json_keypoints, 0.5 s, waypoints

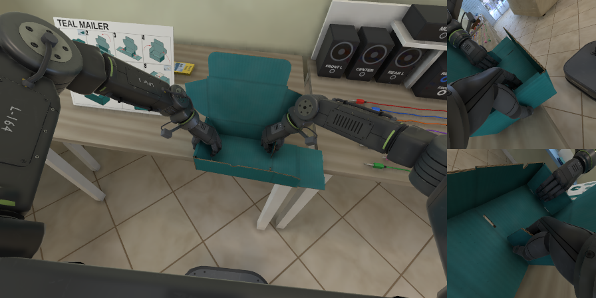R 530 -118 816, 1 -14 -99, -3 99 -14, 0, tips 15 33 104, 18 44 105, 3 42 103, -10 39 101, -21 41 91. L 495 101 829, -6 7 -100, 11 99 7, 37, tips 12 -15 105, 18 -63 105, 3 -66 105, -10 -67 102, -23 -74 92. Base. Head 5 55. Camera 121 7 1397, 56 5 -82, 9 -100 0
{"right": {"points": [528.7, -101.3, 935.1, 529.9, -128.2, 817.7, 529.3, -108.4, 814.9], "thumb": [14.8, 33.1, 103.9], "index": [17.7, 43.7, 104.7], "middle": [3.2, 41.8, 103.3], "ring": [-10.4, 39.2, 100.8], "little": [-20.8, 41.2, 91.3]}, "left": {"points": [502.3, 92.0, 948.6, 498.2, 129.2, 831.1, 492.0, 72.6, 827.2], "thumb": [12.5, -14.8, 104.5], "index": [18.0, -63.5, 105.1], "middle": [3.4, -65.5, 105.0], "ring": [-10.3, -66.7, 102.1], "little": [-23.2, -73.5, 91.7]}, "base": [0.0, 0.0, 0.000], "head": [0.091, 0.968]}

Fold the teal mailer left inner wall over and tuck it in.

{"right": {"points": [530.7, -102.1, 925.3, 529.2, -129.5, 808.0, 528.5, -109.8, 805.1], "thumb": [15.2, 53.6, 94.8], "index": [16.7, 33.1, 99.7], "middle": [3.4, 39.9, 102.6], "ring": [-9.8, 38.1, 100.5], "little": [-22.9, 41.0, 91.0]}, "left": {"points": [503.5, 95.4, 946.8, 497.9, 121.8, 828.5, 494.1, 86.4, 826.2], "thumb": [13.5, -30.3, 101.4], "index": [18.1, -58.4, 105.3], "middle": [3.4, -62.0, 105.0], "ring": [-10.2, -64.0, 102.2], "little": [-23.2, -72.8, 91.6]}, "base": [0.0, 0.1, 0.000]}
